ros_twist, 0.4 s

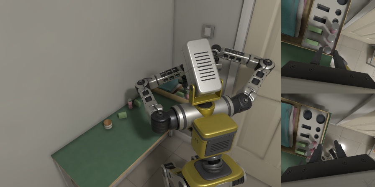R 420 -279 182, 16 -8 -98, -46 -89 -1, 40. L 400 -111 118, 21 -26 -94, -79 -62 0, 35. Base. Camera -637 465 886, 81 -18 -56, -26 -96 -6

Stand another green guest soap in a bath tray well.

right_twist: {linear: {x: 0.000, y: 0.000, z: 0.000}, angular: {x: 0.00, y: 0.00, z: 0.00}}
right_gripper: {position: 0.040}
left_twist: {linear: {x: -0.002, y: 0.001, z: 0.019}, angular: {x: 0.00, y: 0.00, z: 0.00}}
left_gripper: {position: 0.035}
cmd_vel: {linear: {x: 0.000, y: 0.000}, angular: {z: 0.000}}
